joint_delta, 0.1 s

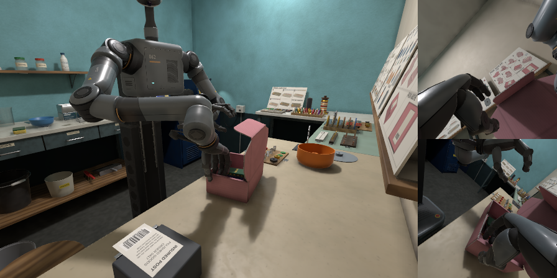R joints 33 45 -35 87 90 -77 -69, 553 -188 897, 0 1 -100, -11 99 1, 27, tips 17 25 124, 25 68 124, 6 68 125, -14 68 121. L joints 24 29 -77 103 -74 -88 101, 484 -3 1033, 90 9 -42, -42 -5 -91, 52, tips 17 -13 123, 27 -81 125, 6 -81 124, -16 -81 121. Torso joints 745. Base. Camera 902 -670 1204, -58 76 -30, 80 61 -1

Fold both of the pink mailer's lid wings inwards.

R500500500500500500500499t500500500i500500500m500499499r500500500 L500499500498499499502501t501501500i500500500m500500500r500500500 B500500500
